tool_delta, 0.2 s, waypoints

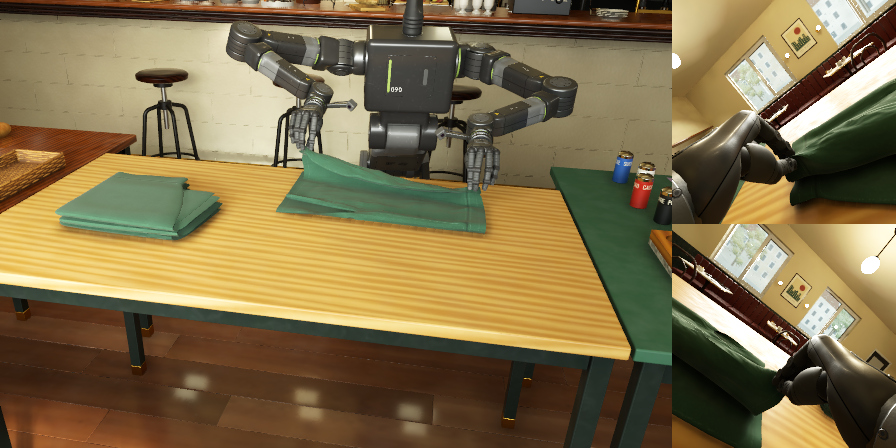R -61 468 1498, -11 77 -63, -13 -64 -75, 0, tips 12 45 123, 21 46 124, 1 53 128, -12 47 121, -28 49 109. L 339 500 1315, -11 77 -63, 14 64 75, 0, tips 17 -37 125, 22 -53 126, 8 -50 127, -12 -47 122, -28 -49 109. Base. Camera 1339, 1 42 91, 100 -2 0

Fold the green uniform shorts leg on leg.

R500528498499500500500t507527486i498486493m504486492r500500500l500500500 L500485499501500500500t501467484i497520491m496510494r500500500l500500500 B500500500
